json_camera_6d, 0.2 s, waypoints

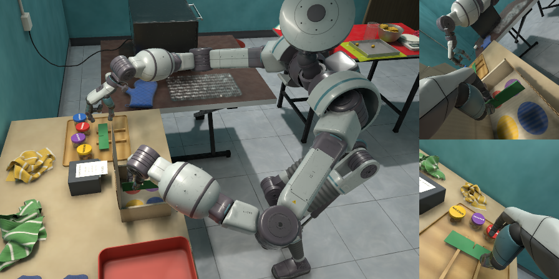R -478 -95 1610, -5 79 62, -97 10 -22, 33, tips 22 21 153, 22 95 155, 9 55 93. L -276 162 1350, -28 76 59, 26 65 -71, 0, tips 22 -46 153, 30 -65 155, 6 -68 155. Base. Camera 1047, 5 -79 -62
{"right": {"position": [-0.478, -0.095, 1.610], "rotation": [0.235, 0.610, -0.757, -0.970, 0.103, -0.218], "gripper": 0.033, "thumb": [0.022, 0.021, 0.153], "index": [0.022, 0.095, 0.155], "middle": [0.009, 0.055, 0.093]}, "left": {"position": [-0.276, 0.162, 1.350], "rotation": [0.923, 0.046, 0.383, 0.262, 0.653, -0.711], "gripper": 0.000, "thumb": [0.022, -0.046, 0.153], "index": [0.030, -0.065, 0.155], "middle": [0.006, -0.068, 0.155]}, "base": [0.000, 0.000, 0.000]}

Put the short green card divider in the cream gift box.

{"right": {"position": [-0.477, -0.095, 1.610], "rotation": [0.231, 0.608, -0.759, -0.971, 0.095, -0.219], "gripper": 0.034, "thumb": [0.021, 0.021, 0.153], "index": [0.021, 0.096, 0.155], "middle": [0.008, 0.055, 0.093]}, "left": {"position": [-0.277, 0.186, 1.368], "rotation": [0.922, 0.049, 0.383, 0.261, 0.653, -0.711], "gripper": 0.000, "thumb": [0.023, -0.051, 0.152], "index": [0.030, -0.062, 0.154], "middle": [0.006, -0.067, 0.153]}, "base": [0.000, 0.000, 0.000]}
